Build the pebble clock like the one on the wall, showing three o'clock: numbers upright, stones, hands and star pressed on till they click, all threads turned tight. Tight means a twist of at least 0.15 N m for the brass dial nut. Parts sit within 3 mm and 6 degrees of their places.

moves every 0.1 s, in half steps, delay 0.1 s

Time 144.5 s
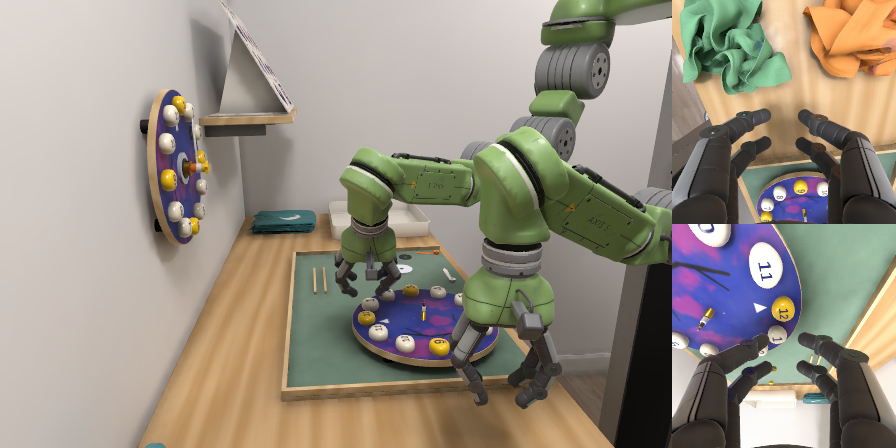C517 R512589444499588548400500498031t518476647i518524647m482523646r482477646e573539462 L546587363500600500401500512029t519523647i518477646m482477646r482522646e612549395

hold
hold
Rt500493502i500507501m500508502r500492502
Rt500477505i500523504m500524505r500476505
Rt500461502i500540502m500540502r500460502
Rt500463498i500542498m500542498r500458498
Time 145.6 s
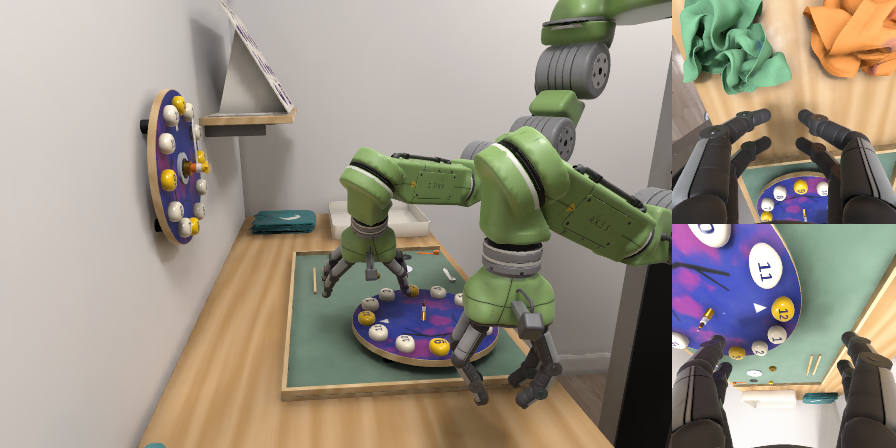C517 R512589444499588548400500498126t518426647i518574647m482574646r482427646e573539461 L546587363500600500401500512029t519523647i518477646m482477646r482522646e612549395

R506502509t500511500i500495500m500494500r500506500
R508510521498498500500t500513500i500489500m500489500r500512500e511512516
R513516536494496499500t500511500i500488500m500488500r500512500
R521518551490494500500t500507500i500489500m500489500r500511500
R525518564488492500500t500506500i500489500m500489500r500511500
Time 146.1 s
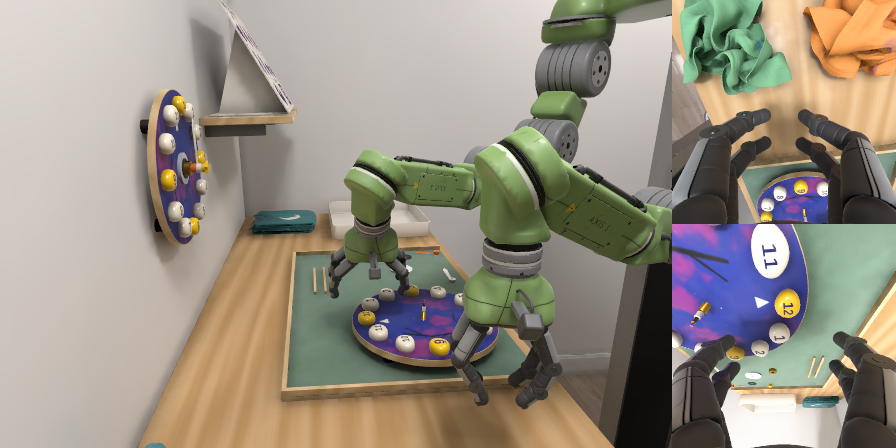C517 R514592449498589545400500496107t518439647i518562647m482562647r482439647e576542465 L546587363500600500401500512029t519523647i518477646m482477646r482522646e612549395

R529516572487490498500t500505500i500489500m500488500r500512500
R530514576487490498500t500505500i500489500m500488500r500511500
R529514574487492498500t500506500i500489498m500488497r500512497
R529516574487492497500t500507499i500489493m500488491r500512491
R528514576487490497500t500508500i500488488m500490490r500510490
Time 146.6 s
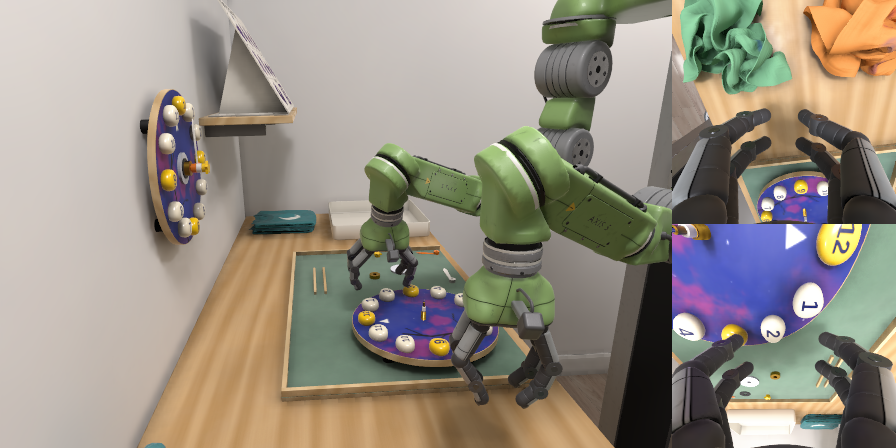C517 R522597470495595531401500486077t518449647i518543644m482541643r482459643e591557485 L546587364500600500401500512029t519523647i518477646m482477646r482522646e612549395

R528514576489490496500t500509497i500495493m500496493r500504493
R527514574489492496500t500509493i500496494m500497495r500503495
R527514574487492497500t500509490
R527514574487492497500t500505493m500499498
R527514574489490496500t500504494
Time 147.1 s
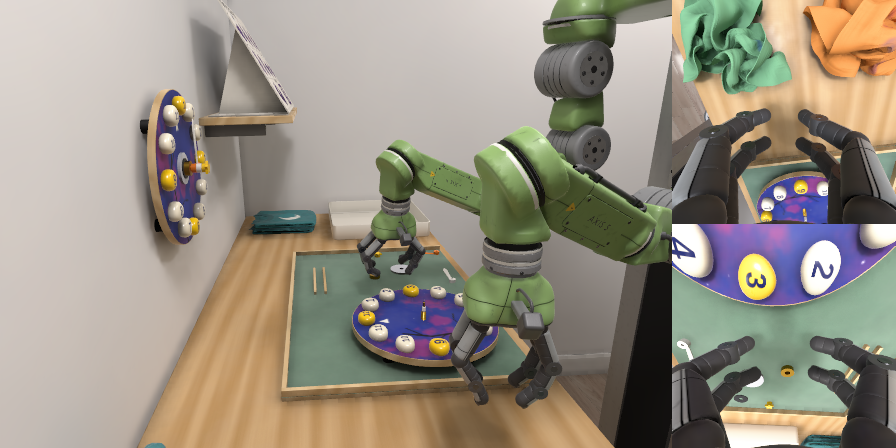C517 R528601488495598519403500478055t518463638i518534635m482534635r482466635e601562495 L546587364500600500401500512029t519523647i518477646m482477646r482522646e612549395

R529512574489490496500t500505501i500493498m500493498r500507498
R529512574487492497500t500499502i500500499m500500499r500499500
R527514574487492497500t500501499i500499500m500499500r500501500
R527514572489490496500t500499497i500504501m500503501r500497501
R523512565491492496500m500502501r500498500
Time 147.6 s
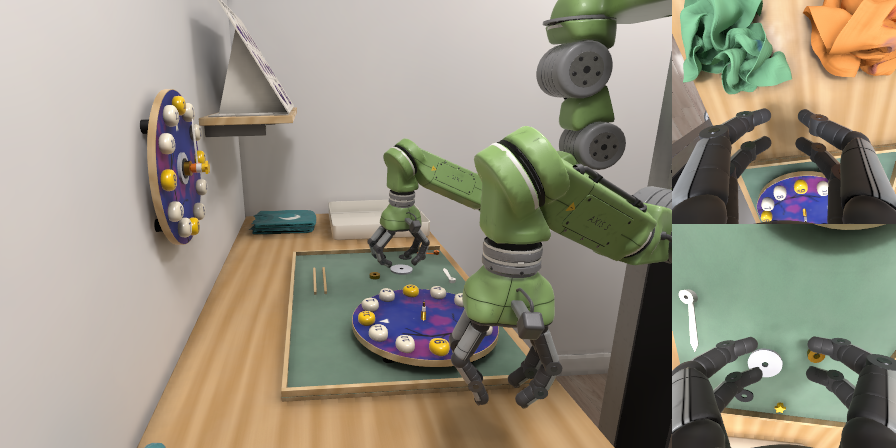C517 R536605510498600505405499468051t518466635i518533634m482533634r482467634e611566503 L546586364500600500401500512029t519523647i518477646m482477646r482522646e612549395

R521512553491494496500i500502500
R516510540493494497500t500500499m500501500
R511510524
R506512511500500498500
R502510502
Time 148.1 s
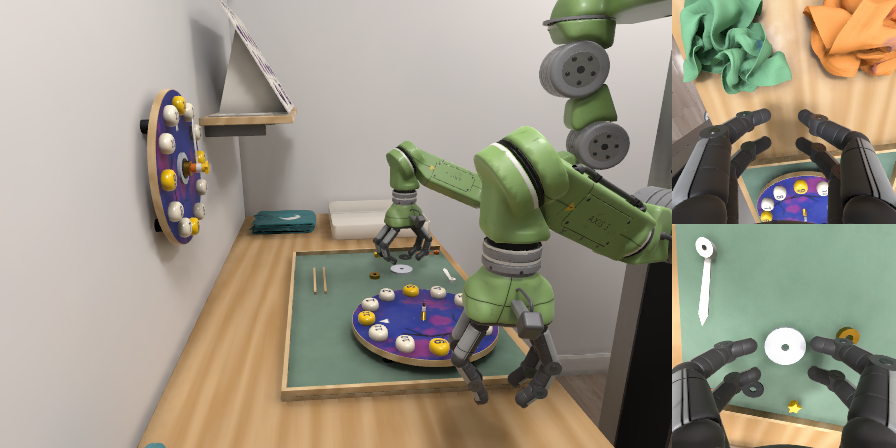C517 R540608519500600500407500464053t518466634i518535634m482534634r482466634e613566505 L546586364500600500401500512029t519523647i518477646m482477646r482522646e612549395

R500506500500500500500
hold
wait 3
R502500500
R502500498
hold
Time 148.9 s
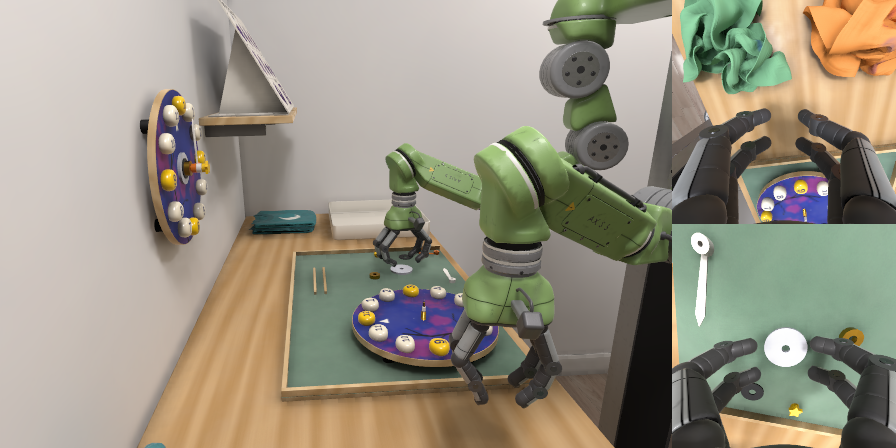C517 R540609519500600500407500464053t518466634i518535634m482534634r482466634e613567505 L546587364500600500401500512029t519523647i518477646m482477646r482522646e612549395

hold
hold
R498514500
R496528503
R498526502
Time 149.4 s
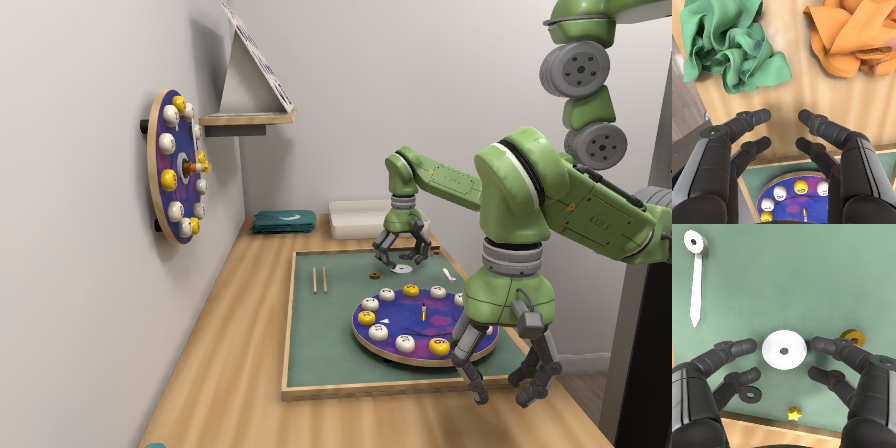C517 R539611519500600500407500464053t518466634i518535634m482534634r482466634e613567505 L546586364500600500401500512029t519523647i518477646m482477646r482522646e612549395

R500516502
R502510500
R502506500
hold
hold
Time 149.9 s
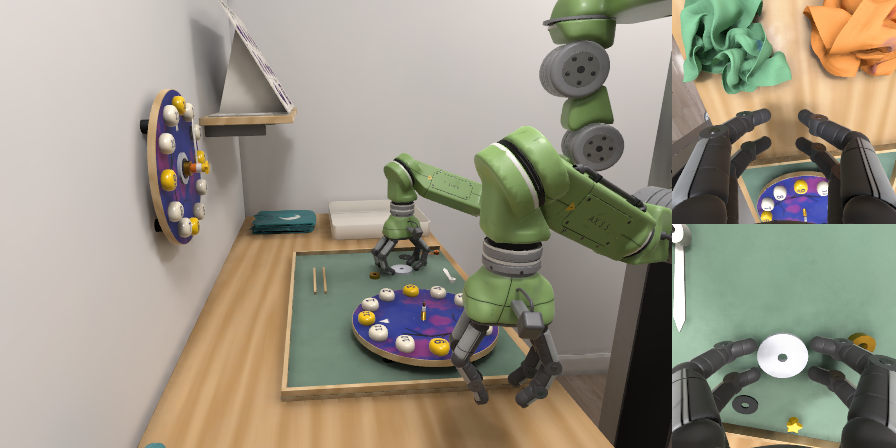C517 R539615519500600500407500464053t518466634i518534634m482534634r482465634e613569505 L546586364500600500401500512029t519523647i518477646m482477646r482522646e612549395

hold
R502508500t500506497i500494497m500495497r500506497
R504512499t500511497i500489497m500489497r500512497
Rt500502500i500497500m500497500r500504500
Rt500501499i500495497m500495497r500505497
Rt500501498i500498498r500501498
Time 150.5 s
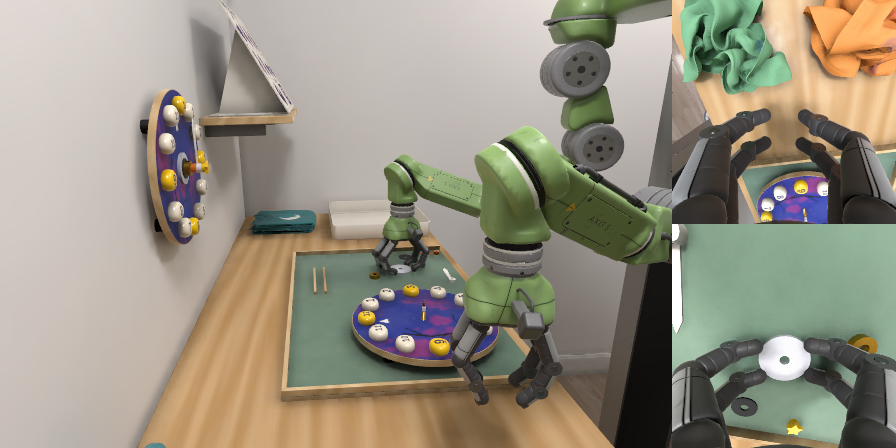C517 R539616519500600500407500464040t518472631i518528631m482529632r482472631e613569505 L546587364500600500401500512029t519523647i518477646m482477646r482522646e612549395

Rt500505498i500494498m500492498r500506498
Rt500507499i500493499m500491499r500507499
hold
R504502497t500509498i500491497m500489497r500508497
R503488483i500490496r500509496
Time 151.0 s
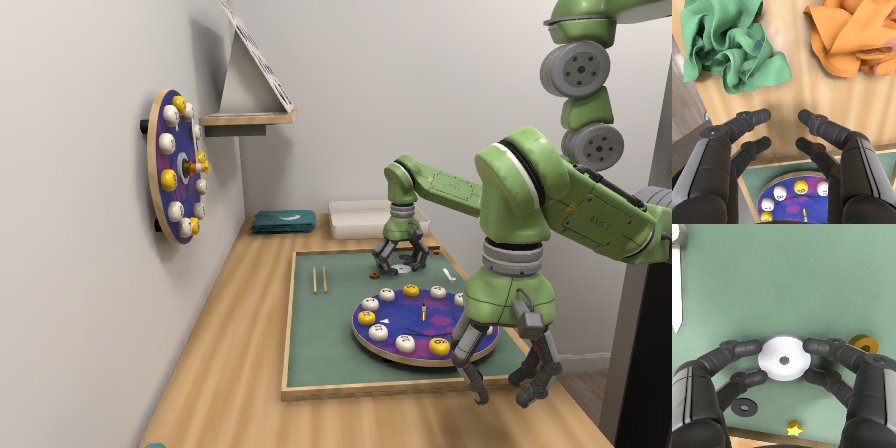C517 R539616519500600500407500464039t518471631i518527631m482529631r482474631e613569505 L546586364500600500401500512029t519523647i518477646m482477646r482522646e612549395

R502470461t500509497i500489496m500487496r500510496
R501462426
R502462398t500509496i500488495m500487495r500511495
R503464383
R502466381
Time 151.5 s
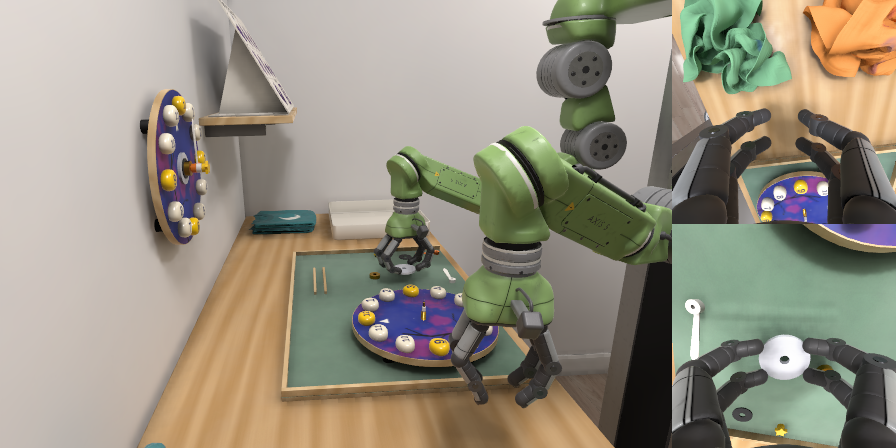C517 R539608501500600501407500464038t518473631i518526631m482528631r482474630e613568503 L546586364500600500401500512029t519523647i518477646m482477646r482522646e612549395

R500466382
R500468382
R500468382
R502468379
R502468379
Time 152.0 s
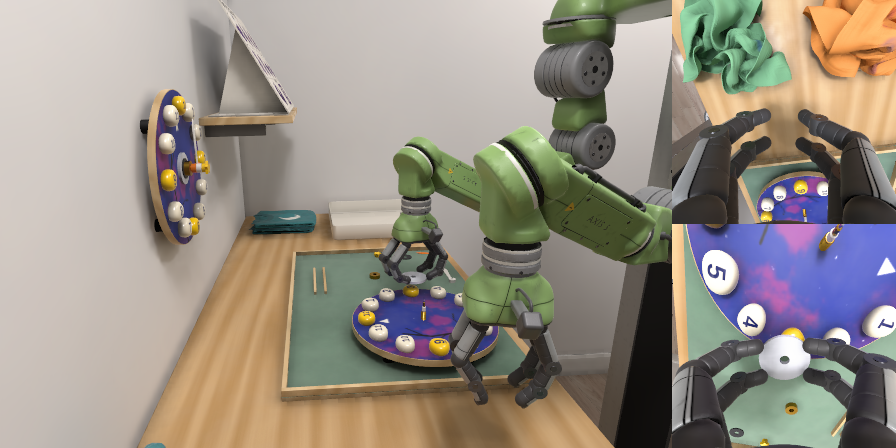C517 R539598464500600501407500464038t518473631i518526631m482528631r482474630e605563493 L546587364500600500401500512029t519523647i518477646m482477646r482522646e612549395

R503472385
R503478403
R501486426
R500498459
R502510487
